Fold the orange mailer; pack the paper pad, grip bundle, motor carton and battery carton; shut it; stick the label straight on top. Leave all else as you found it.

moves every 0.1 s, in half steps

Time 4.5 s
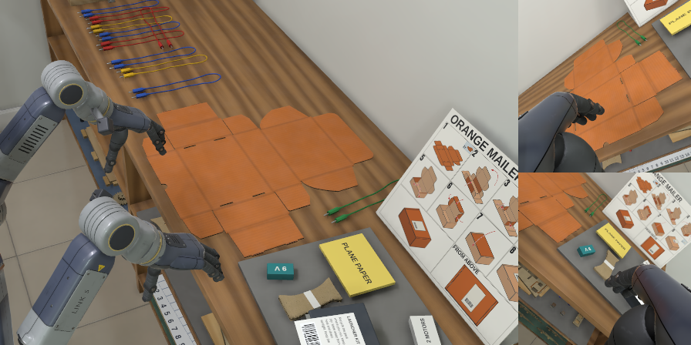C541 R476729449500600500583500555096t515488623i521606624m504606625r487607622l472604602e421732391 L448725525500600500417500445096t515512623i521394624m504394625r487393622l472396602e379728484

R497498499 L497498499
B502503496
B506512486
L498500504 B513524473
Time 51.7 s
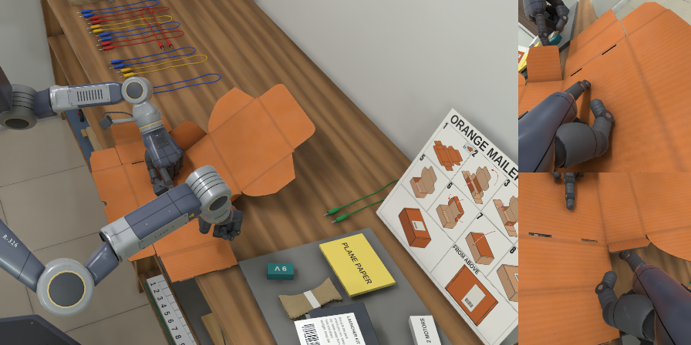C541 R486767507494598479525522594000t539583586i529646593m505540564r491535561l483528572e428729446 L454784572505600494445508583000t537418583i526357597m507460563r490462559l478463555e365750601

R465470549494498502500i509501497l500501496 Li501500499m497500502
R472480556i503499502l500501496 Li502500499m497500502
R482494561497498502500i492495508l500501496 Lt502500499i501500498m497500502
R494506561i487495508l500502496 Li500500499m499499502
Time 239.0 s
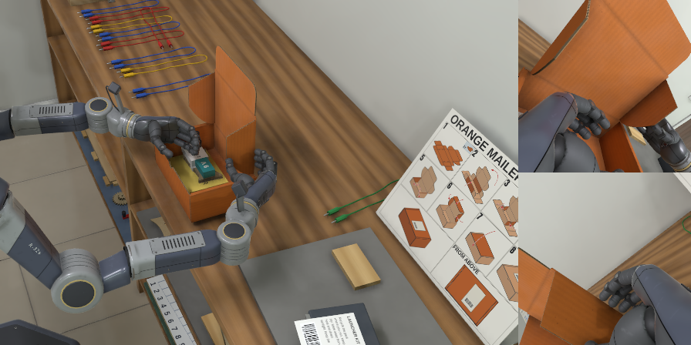C541 R504740544459500591591500541052t515514624i521581625m504581625r488581622l472582610e427746462 L468750565553508416415502447052t515487624i521420625m504420625r488419621l473417609e342756585

hold
R501502502
R508502495500498500500t501500501
R516500487500496500500 L492508503
R519500485 L492486503
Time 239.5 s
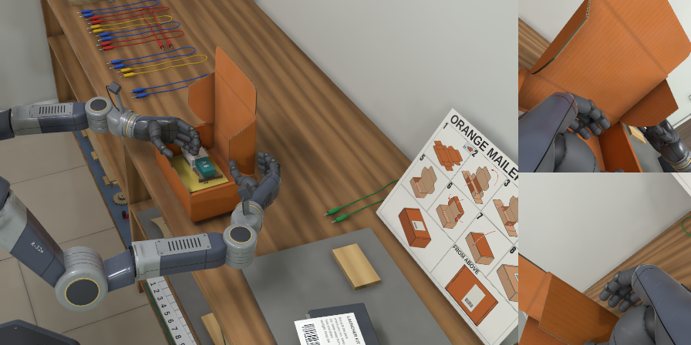C541 R506741542458500591591500542052t516513625i521581625m504580626r488581622l472582610e429745462 L468750565553508415415500447052t515487624i521420625m504420625r488419621l473417609e342756586

R520500487499498498500 L492466510483500492500
R521496489 L487462525487498491500
R515496490t500500499 L483476532493496493500
R506498494 L485504524
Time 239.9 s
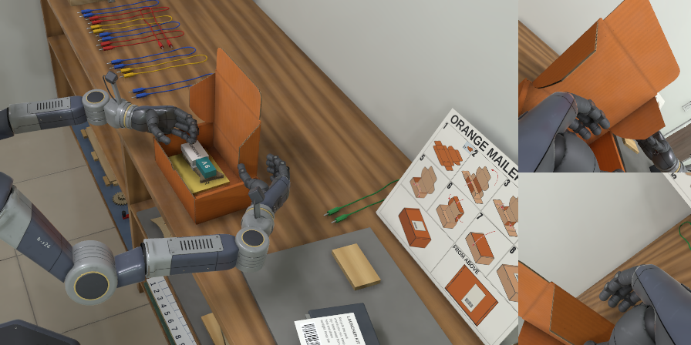C541 R510740540457500590590500543052t516513625i521581625m504580626r488581622l472582610e434741463 L466744571554501416416500446052t515487624i521420625m504420625r488419621l472417609e340756584

L491526515496498498500e497502488
Rt499500500 L497536507e501502490
L499542503e502504489
L500540504
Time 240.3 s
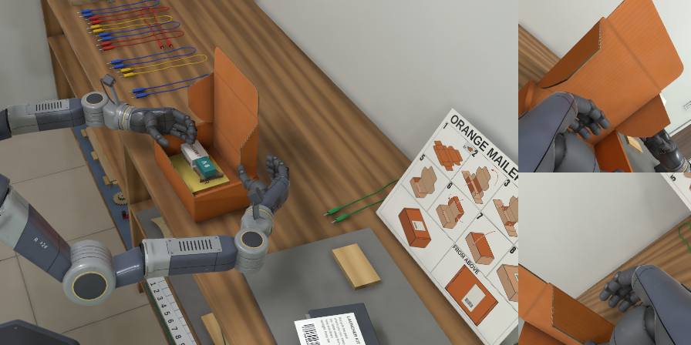C541 R510740539457500590590499543052t515514624i521581625m504580626r488581622l472582610e434740463 L465747571555505416416503446052t515487624i521420625m504420625r488419621l473417609e340756584

L500538504
hold
hold
hold
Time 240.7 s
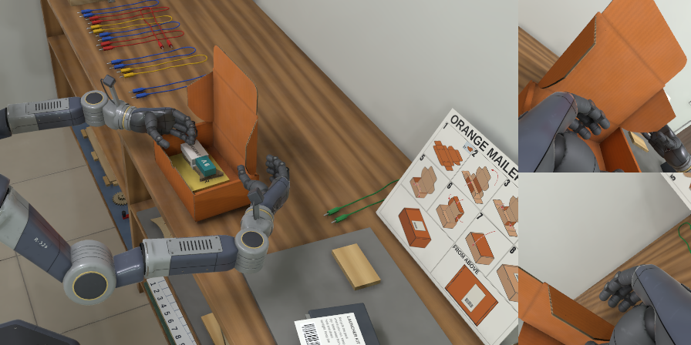C541 R510740539457500590590499543052t515514624i521581625m504580626r488581622l472582610e434740463 L465748571555508417417504445052t515487624i521420625m504420625r488419621l474417609e340756585

Ll498501501
R503504508
R503502505 L502502503500500500500
R502500503
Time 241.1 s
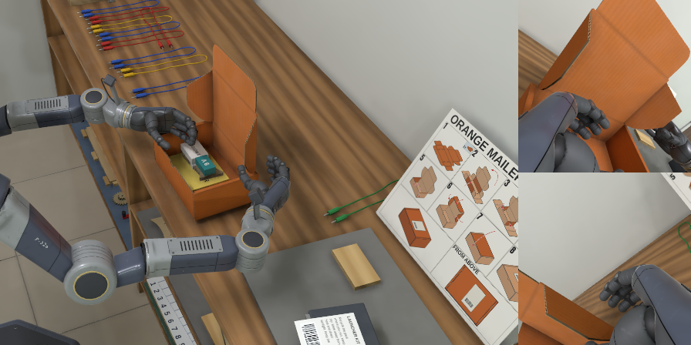C541 R511741540457500590590500543052t515513624i521581625m504580626r488581622l472582610e434741463 L466748572556515418417506445052t515487624i521420625m504420625r488419621l472418610e340756587

hold
L495498496l500499499
hold
hold
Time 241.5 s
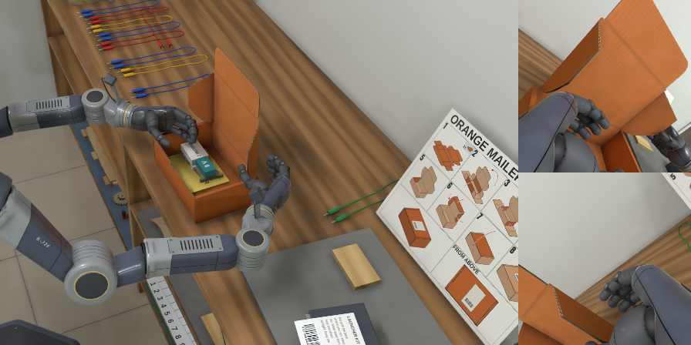C541 R510740540457500590590500543052t515513624i521581625m504580626r488581622l472582610e434741463 L466748573555511417417505445052t515487624i521420625m504420625r488419621l472417609e340756585

L498506497489500498500
R497500502 L496510498486498497500
R499500513500494500500 L496516498484496498500
R499500524500490500500 L497522499482496497500
